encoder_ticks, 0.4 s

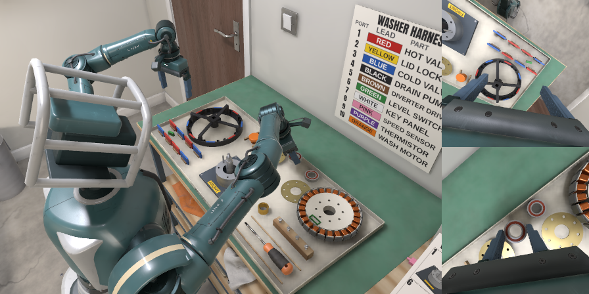R joints 100 -14 -119 39 -83 72 -101, 636 36 63, 37 -16 -91, -42 -91 -2, 46. L joints 146 67 -128 95 -69 104 -138, 408 412 234, -1 -1 -100, -33 94 0, 110. Torso joints 337. Base. Camera 19 -561 878, 36 65 -67, 83 -55 -7
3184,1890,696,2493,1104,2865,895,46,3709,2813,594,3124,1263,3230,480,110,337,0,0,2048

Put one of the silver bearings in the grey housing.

3313,1891,747,2588,1150,2989,1020,36,3709,2813,594,3124,1263,3229,480,110,337,0,0,2048
